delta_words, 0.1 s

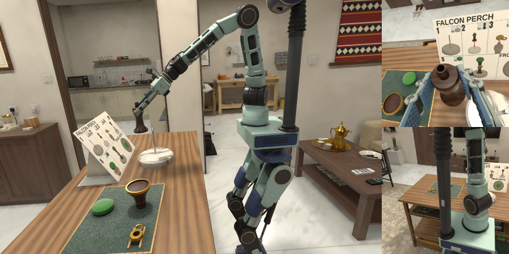R -257 197 940, -72 66 -23, -31 0 95, 48. Camera 525, -2 30 95, 100 6 0

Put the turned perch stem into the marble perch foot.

R right 2 up 1 away 9 tipaway 0 close 13
